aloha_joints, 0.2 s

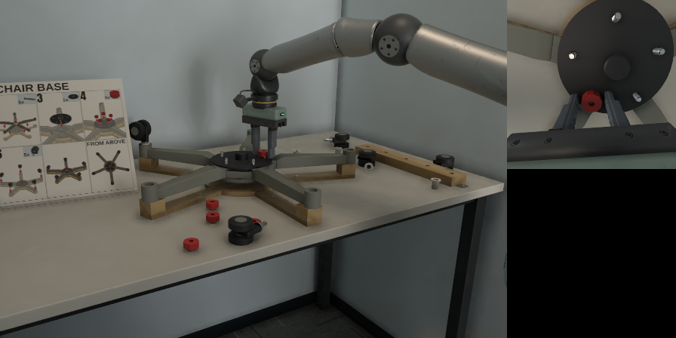R joints 0 66 -14 43 13 72 84, 753 -64 84, 0 0 -100, 100 -8 0, 39. Torso joints 460. Camera 75 974 427, 54 -79 -30, -82 -57 1
[0.004, 1.151, -0.243, 0.745, 0.232, 1.264, 1.474, 0.35, 0.460]

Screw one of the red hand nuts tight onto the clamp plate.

[0.033, 1.145, -0.164, 0.747, 0.157, 1.258, 1.029, 0.35, 0.460]
